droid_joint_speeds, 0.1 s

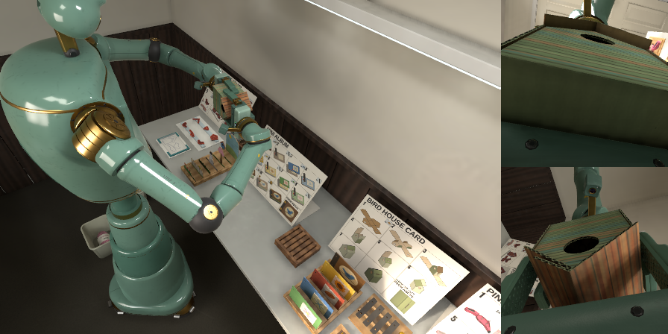R joints 43 45 -44 100 -58 66 -3, 422 -83 1369, -6 100 -2, 0 2 100, 100. L joints 70 29 -82 93 -22 29 -12, 450 -86 1372, 2 -100 0, 1 0 -100, 91. Torso joints 606. Base. Camera 59 -878 1981, 36 59 -72, 89 -46 6

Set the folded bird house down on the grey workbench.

[0.01, -0.01, 0.00, -0.06, 0.00, 0.05, -0.05, 0.11, 0.00, -0.01, 0.00, -0.01, 0.00, 0.00, 0.00, 0.20, 0.000, 0.000, 0.000, 0.00]
